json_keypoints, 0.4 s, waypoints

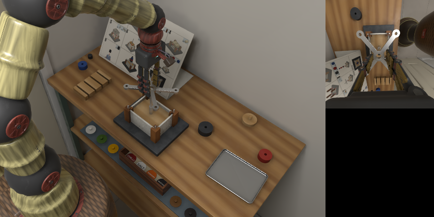R 510 71 233, -1 0 -100, -100 -3 1, 43. Base. Camera -51 -472 1081, 47 41 -78, 68 -73 3
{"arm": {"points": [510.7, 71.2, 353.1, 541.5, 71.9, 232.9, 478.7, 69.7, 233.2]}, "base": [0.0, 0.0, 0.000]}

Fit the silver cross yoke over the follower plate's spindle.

{"arm": {"points": [511.9, 69.9, 315.9, 537.6, 71.2, 195.7, 484.5, 69.2, 196.1]}, "base": [0.7, -0.1, 0.000]}
